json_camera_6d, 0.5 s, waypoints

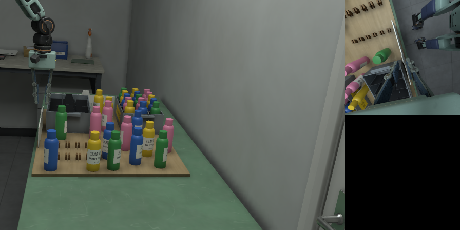R -508 -64 1623, -10 96 27, -97 -3 -24, 24. Base. Camera 609, 11 -95 -28
{"arm": {"position": [-0.508, -0.064, 1.623], "rotation": [0.219, 0.287, -0.933, -0.970, -0.035, -0.239], "gripper": 0.024}, "base": [0.000, 0.000, 0.000]}

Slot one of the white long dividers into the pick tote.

{"arm": {"position": [-0.514, -0.015, 1.638], "rotation": [0.225, 0.294, -0.929, -0.968, -0.039, -0.246], "gripper": 0.024}, "base": [0.000, 0.000, 0.000]}
